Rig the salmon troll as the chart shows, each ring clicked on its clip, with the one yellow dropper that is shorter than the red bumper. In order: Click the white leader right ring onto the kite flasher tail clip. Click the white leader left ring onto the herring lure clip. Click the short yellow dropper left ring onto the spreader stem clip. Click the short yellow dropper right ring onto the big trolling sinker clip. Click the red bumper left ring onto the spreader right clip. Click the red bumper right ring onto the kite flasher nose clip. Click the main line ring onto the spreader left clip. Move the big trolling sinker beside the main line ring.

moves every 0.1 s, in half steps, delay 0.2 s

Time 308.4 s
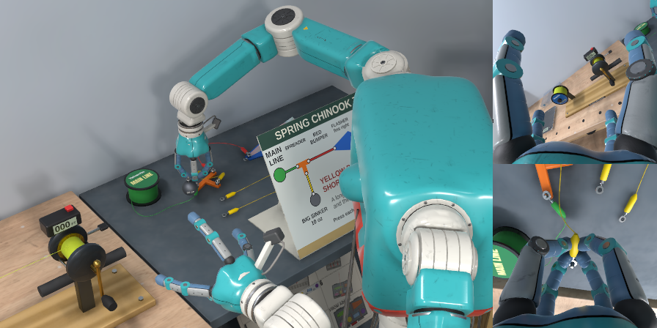C534 R456789656500600500510500401008t500488622i511500622m500509621r488500623e514711693 L473705486436507577576495564126t500573623i573500623m500427623r427500623e551754427

R500534490t499529477i465497470m498470473r538497464
R499526494i465497471m498470474r538497464
R498512499t499528478i465497470m498470474r538497464
Rt499528478i465496470m498470474r538497464
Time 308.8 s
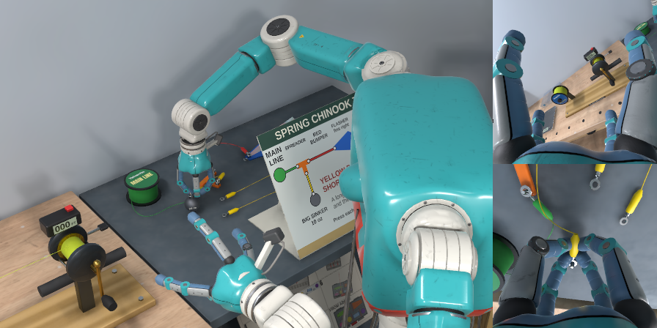C534 R457798652501600500510500401008t500488622i511500622m500509621r488500623e511716691 L473705486436507577576495564126t500573623i573500623m500427623r427500623e551754427

Rt499528478i465496471m498470474r538497464
Rt499529477i465496470m498470474r538497463
R503496499t499523484i472498480m498476482r532498475
Rt500508496i489499495m499491495r513499494
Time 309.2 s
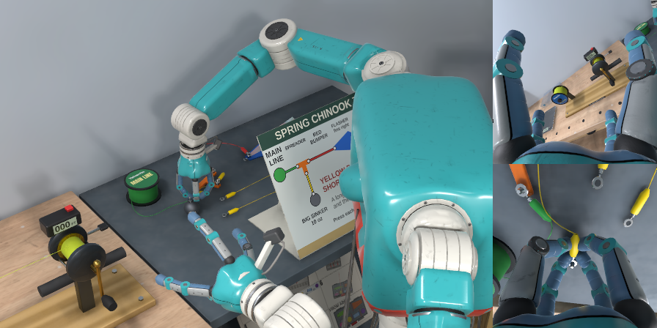C534 R456800652500600500510500400008t500488622i511500622m500509621r488500623e511718690 L473705486436507577576495564126t500573623i573500623m500427623r427500623e551754427

Rt500499500i501500500m500501500r499500500
Rt500498500i501500500m500501500r498500500
Rt500497499i502500499m500502499r497500499
Rt500497499i503500499m500503499r496500499
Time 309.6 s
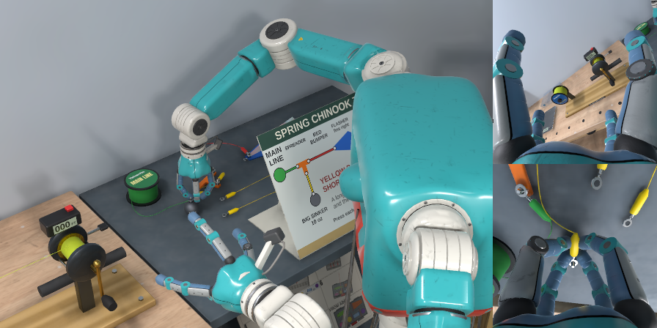C534 R457800652500600500510500401013t500486623i514500623m500512622r486500623e511717690 L473705486436507577576495564126t500573623i573500623m500427623r427500623e551754427

Rt500495500i505500500m500506500r494500500
Ri506500500m500506501r494500500
Ri504500501r494500501
Rr498500500
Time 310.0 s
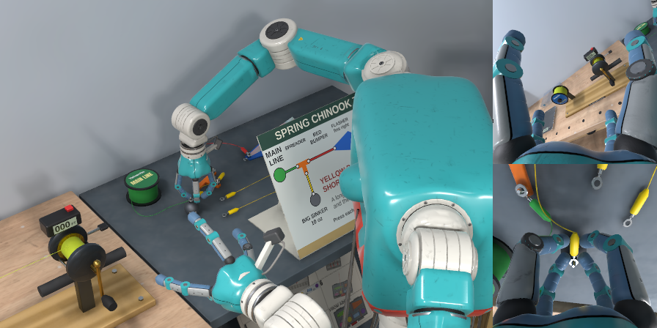C534 R457800652500600500510500401021t500481623i517500623m500516622r482500622e511717690 L473705486436507577576495564126t500573623i573500623m500427623r427500623e551754427

R500494500r500500501
R501478498m500501501
R503458499t500495500i505500500m500506501r496500500
R510436500501500506500t500487501i513500500m500514501r487500500
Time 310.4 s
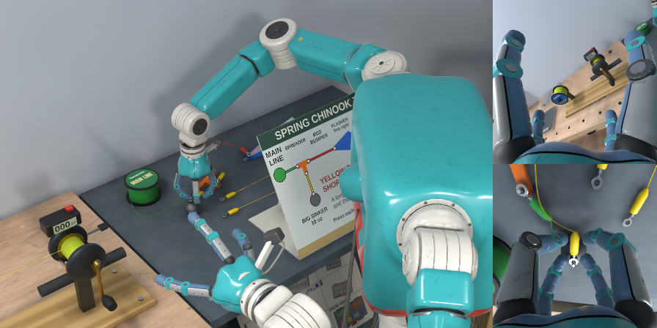C534 R456800652500600500510500401026t500480623i520500623m500519622r479500623e511717690 L473705486436507577576495564126t500573623i573500623m500427623r427500623e551754427

R517418497502500511500t500479500i521500500m500521500r480500500
R528404495503500524500t500475500i525500500m500526500r475500500
R538396494505500535500t500474500i527500500m500528500r473500500e561434541
R542402495505500535500t500474499i528500499m500528499r472500499
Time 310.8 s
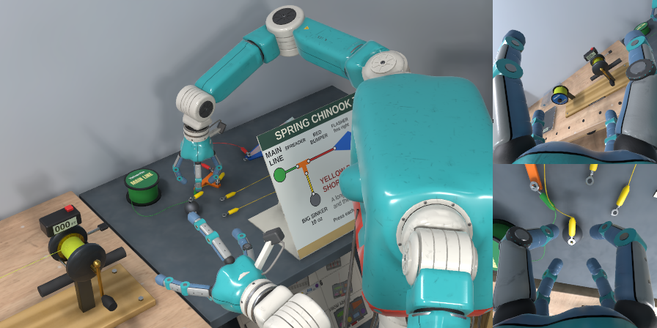C534 R458785652494600501510502401058t500463624i535500624m500535624r465500624e515711694 L473705486436507577576495564126t500573623i573500623m500427623r427500623e551754427

R541416494504500529500t500478500i525500499m500525499r475500499
R533438494502500518500
R525454495502500508500
R514474497t500498500
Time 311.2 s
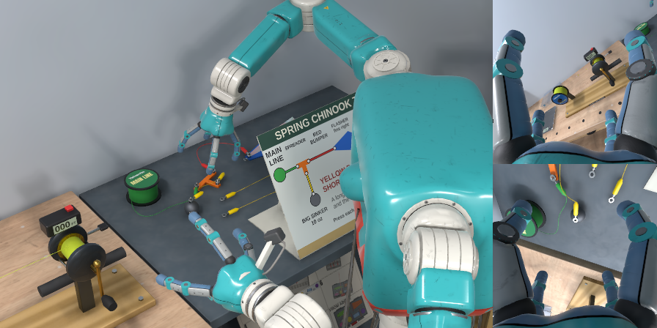C534 R466766650470595505509507401124t500431624i568500624m500568624r432500624e527699701 L473705486436506577576495564126t500573623i573500623m500427623r427500623e552754427

Rr499500500
hold
hold
hold
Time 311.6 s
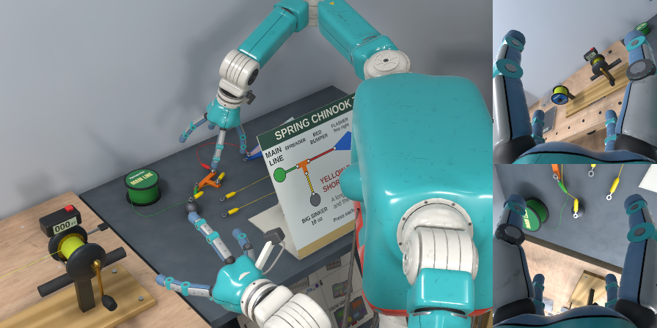C534 R469762650468595505509508401126t500427624i573500623m500573623r427500623e531696703 L473705486436506577576495564126t500573623i573500623m500427623r427500623e552754427

hold
hold
R500500500
hold
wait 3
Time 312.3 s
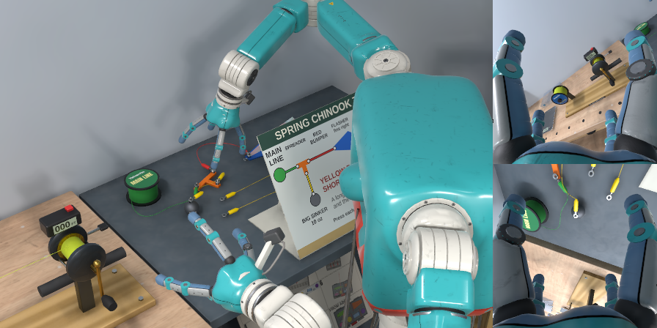C534 R469762650468595505509508401126t500427624i573500623m500573623r427500623e530696702 L473705486436507577576495564126t500573623i573500623m500427623r427500623e552754427

hold
hold
hold
hold
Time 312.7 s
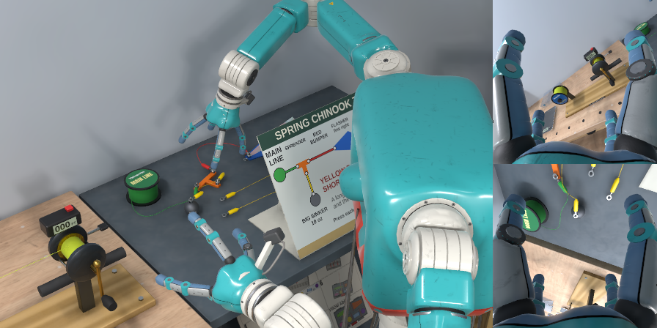C534 R469762650468595505509508401126t500427624i573500623m500573623r427500623e530696702 L473705486436507577576495564126t500573623i573500623m500427623r427500623e552754427

hold
hold
hold
hold
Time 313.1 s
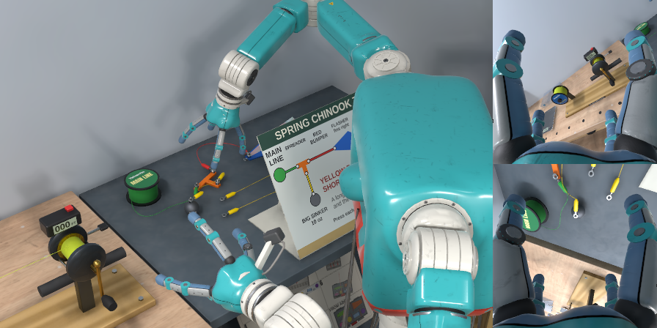C534 R469762650468595505509508401126t500427624i573500623m500573623r427500623e530696702 L473705486436507577576495564126t500573623i573500623m500427623r427500623e552754427

done
